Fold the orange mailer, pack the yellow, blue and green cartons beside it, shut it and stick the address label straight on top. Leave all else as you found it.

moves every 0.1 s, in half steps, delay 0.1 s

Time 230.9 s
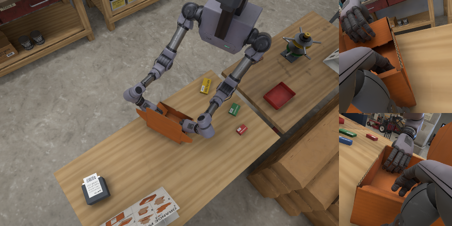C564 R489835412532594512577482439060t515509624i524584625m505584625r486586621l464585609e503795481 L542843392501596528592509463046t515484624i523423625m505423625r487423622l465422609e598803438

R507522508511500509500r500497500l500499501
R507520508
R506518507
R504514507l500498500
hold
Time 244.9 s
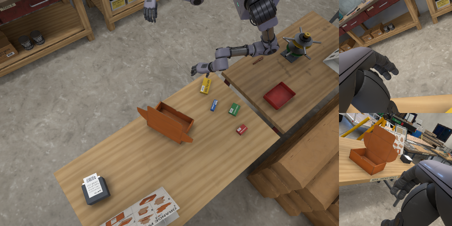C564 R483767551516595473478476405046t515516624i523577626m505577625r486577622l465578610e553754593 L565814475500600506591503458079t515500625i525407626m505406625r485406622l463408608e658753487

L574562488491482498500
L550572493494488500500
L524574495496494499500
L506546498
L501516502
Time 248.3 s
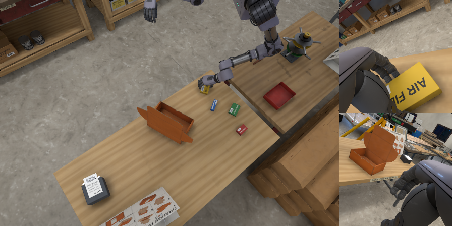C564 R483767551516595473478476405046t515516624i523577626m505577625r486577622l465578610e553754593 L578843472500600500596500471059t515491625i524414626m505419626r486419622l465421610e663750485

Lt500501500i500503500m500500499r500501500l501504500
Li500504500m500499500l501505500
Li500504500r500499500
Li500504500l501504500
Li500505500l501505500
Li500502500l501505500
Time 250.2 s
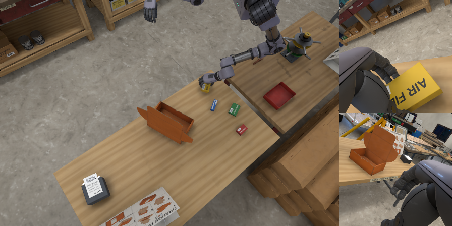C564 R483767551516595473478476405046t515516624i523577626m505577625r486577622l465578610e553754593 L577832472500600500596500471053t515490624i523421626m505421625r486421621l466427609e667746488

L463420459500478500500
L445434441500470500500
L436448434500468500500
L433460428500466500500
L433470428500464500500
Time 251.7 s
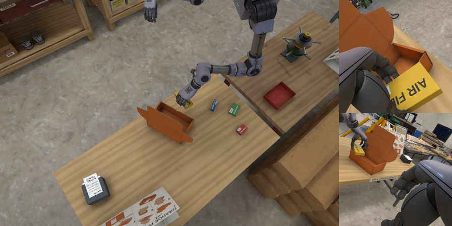C564 R483767551515595473478476405046t515516624i523577626m505577625r486577622l465578610e553754593 L529806420500600501582499557053t515490624i523421626m505421625r486421621l466427609e628764453

L431514429498464501500
L430522427498464501500
L436538434498466501500
L448556447499472498500
L467570468499482498500
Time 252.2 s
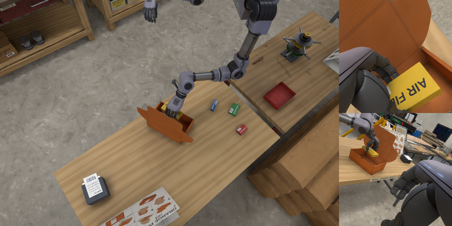C564 R483767551515595473478476405046t515516624i523577626m505577625r486577622l465578610e553754593 L510811401500600500558500581053t515490624i523421626m505421625r486421621l466427609e602763448

L486578488
L498582499
L502582501
L501570504
L501558504
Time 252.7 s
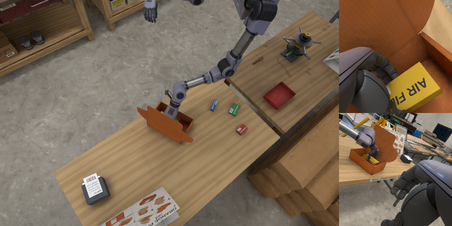C564 R483767551515595473478476405046t515516624i523577626m505577625r486577622l465578610e553754593 L506831396500600500551499586053t515490624i523421626m505421625r486421621l466427609e590761450

L501544502
L501532502
L501522502
hold
L500502500
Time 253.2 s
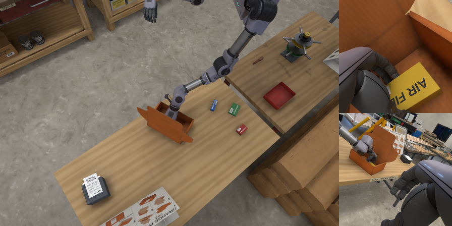C564 R483767551515595473478476405046t515516624i523577626m505577625r486577622l465578610e553754593 L506843396500600500551500586053t515490624i523421626m505421625r486421621l466427609e584759451

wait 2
Lt500493500i500504500m500502500r500501500
Lt501500500i500501500m500501500r500501500
Lt500501500i500499500m500499500r500499500l500499500
hold
Lt499500500i500499500m500498500r500498500l500498500
Lt500501500i500499500m500498500r500498500l500498500
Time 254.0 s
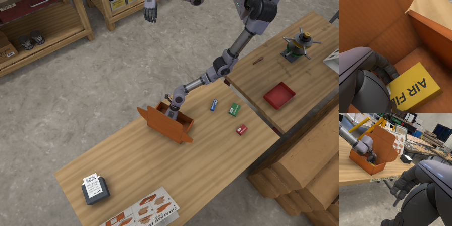C564 R483767551516595473478476405046t515516624i523577626m505577625r486577622l465578610e553754593 L506843396500600500551500586057t515492624i523420626m505420625r486420621l466426609e584759451

Lt500505500i501495500m500495500r499494500l499495500
Li501493500m500494500r499494500l498491500
Lt500502500l498489500
Lt500499500
Ll499496500
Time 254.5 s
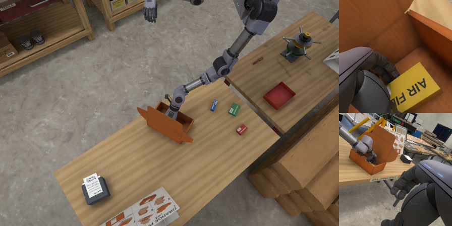C564 R483767551516595473478476405046t515516624i523577626m505577625r486577622l465578610e553754593 L506843396500600500551500586067t515495624i524413626m505413625r486413621l464413610e584759451

hold
Lt500499500
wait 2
L500464500t500504500i500496500m500495500r500495500l499497499
L500426500t500506500i501494500m500493500r499493501l499495498
L502412499
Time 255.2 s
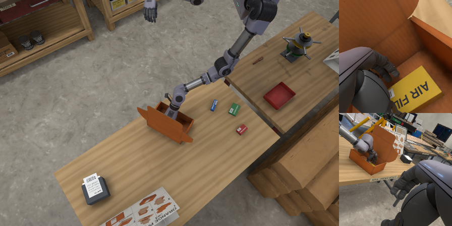C564 R483767551516595473478476405046t515516624i523577626m505577625r486577622l465578610e553754593 L506837396500600500551500586070t515496625i524411626m505411625r485411621l463411609e586760451

L502412499500498500500r500497500
L507414502500496500500
L520422504500492500500
L551450510500482500500
L580482518501470498500
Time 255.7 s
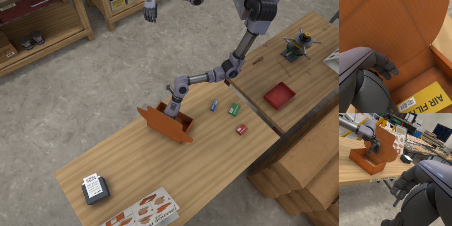C564 R482766551516595472478476405046t515516624i523577626m505577625r486577622l465578610e553754593 L511814397499600500545501589078t515500624i525407626m505406625r485406622l463410609e600763449

L597502523501464498500
L597506523500462500500
L594508522500464500500
L596508521501464498500
L598510521501462498500
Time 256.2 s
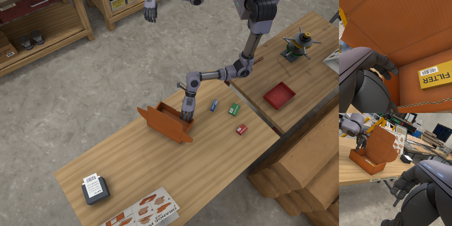C564 R483767551516595473478476405046t515516624i523577626m505577625r486577622l465578610e553754593 L537815404500600500512500599078t515500624i525407626m505406625r485406622l463410609e619765453

L596510521500462500500
L595508524499464498500
L595508524499464498500
L596508521500462500500
L596508521500462500500
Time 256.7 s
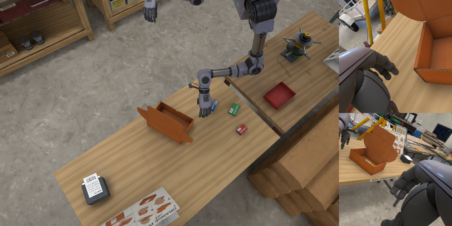C564 R483767551516595473478476405046t515516624i523577626m505577625r486577622l465578610e553754593 L561817409499600500481500598078t515500624i525407626m505406625r485406622l463410609e633763457

L596508521501464498500
L594508522501464498500
L596508521499462498500
L596508521499464498500
L594508522502464499500
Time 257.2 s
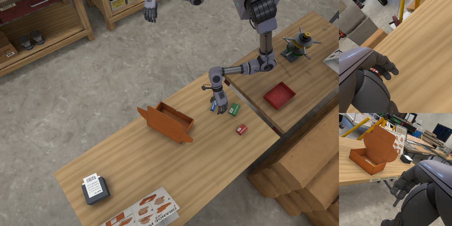C564 R483767551516595473478476405046t515516624i523577626m505577625r486577622l465578610e553754593 L590819416500600500445500583078t515500624i525407626m505406625r485406622l463410609e653756460

L592508522500464500500
L594508522499464498500
L592508522502464499500
L594512520502464499500
L589520519499466498500
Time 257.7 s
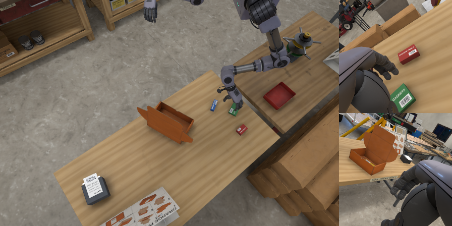C564 R483767551516595473478476405046t515516624i523577626m505577625r486577622l465578610e553754593 L616822422499600500419500559078t515500624i525407626m505406625r485406622l463410609e669746459

L559544516500478500500
L530564508502488499500
L509544502
hold
L501500502
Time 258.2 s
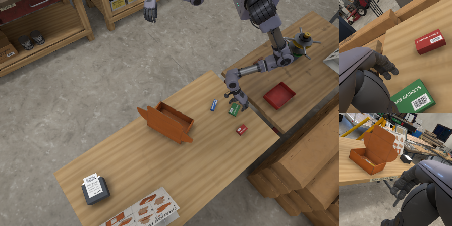C564 R483767551515595473478476405046t515516624i523577626m505577625r486577622l465578610e553754593 L625832424500600500413500550078t515500624i525407626m505406625r485406622l463410609e670745461

hold
L498506501
L501528498
L501550498
L502550499
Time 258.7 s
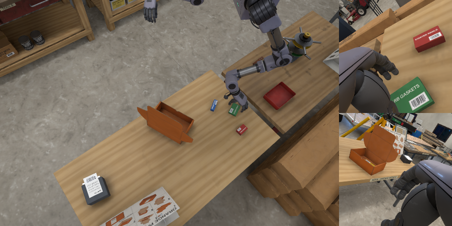C564 R483767551516595473478476405046t515516624i523577626m505577625r486577622l465578610e553754593 L625838424500600500413500550078t515500624i525407626m505406625r485406622l463410609e667748462

L500540500
L500522500
hold
hold
hold
hold
